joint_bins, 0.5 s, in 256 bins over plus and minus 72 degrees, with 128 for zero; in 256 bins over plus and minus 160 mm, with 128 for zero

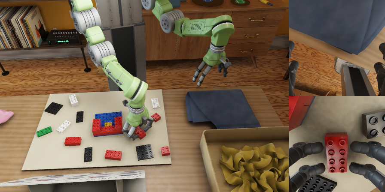R joints -17 19 23 59 136 125 35, 563 -50 24, 0 0 -100, -47 88 0, 36, tips 18 -26 130, 18 26 131, -18 26 130, -18 -26 130. L joints 21 -30 86 59 117 152 -162, 427 327 143, 0 0 -100, 20 -98 0, 126, tips 18 74 147, 18 -74 147, -18 -74 147, -18 74 147. Torso joints 728. Base. Camera 1138 -145 824, -69 15 -71, 24 97 -2

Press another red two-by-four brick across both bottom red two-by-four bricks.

128 128 128 128 128 128 128 23 128 130 127 128 122 126 128 122 126 128 134 127 128 128 128 128 128 128 128 255 128 128 128 128 128 128 128 128 128 128 128 128 128 128 128 128
